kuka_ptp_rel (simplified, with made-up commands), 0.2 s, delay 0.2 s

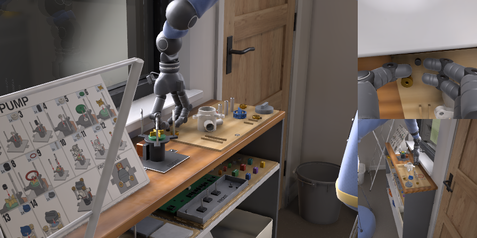R joints 128 6 -139 105 -40 27 -80, 738 13 885, 0 0 -100, -10 -99 1, 18, tips 0 -21 159, 15 19 161, -15 19 160. Torso joints 579. Camera -175 1274 1427, 54 -78 -32, -82 -57 0

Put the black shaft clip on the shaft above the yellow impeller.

PTP_REL {A1 -1.27, A2 0.72, A3 1.25, A4 -0.21, A5 -1.70, A6 -0.89, A7 -0.70}
GRIP(17.6)
